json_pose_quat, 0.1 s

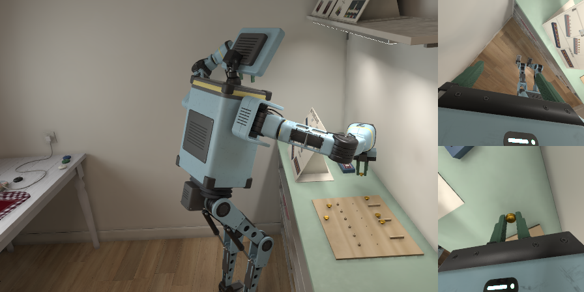R 492 -404 875, -1 0 -100, 64 -77 -1, 21. L 380 338 1248, 0 0 -100, 0 -100 0, 110. Base. Camera -765 -1372 1670, 44 82 -37, 86 -50 -10
{"right": {"position": [0.492, -0.404, 0.875], "rotation": [0.003, -0.940, -0.342, 0.004], "gripper": 0.021}, "left": {"position": [0.380, 0.338, 1.248], "rotation": [0.002, -1.000, 0.000, -0.002], "gripper": 0.110}, "base": [0.000, 0.000, 0.000]}

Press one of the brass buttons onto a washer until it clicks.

{"right": {"position": [0.492, -0.405, 0.875], "rotation": [0.003, -0.940, -0.341, 0.003], "gripper": 0.000}, "left": {"position": [0.379, 0.338, 1.249]}, "base": [0.001, 0.001, 0.105]}
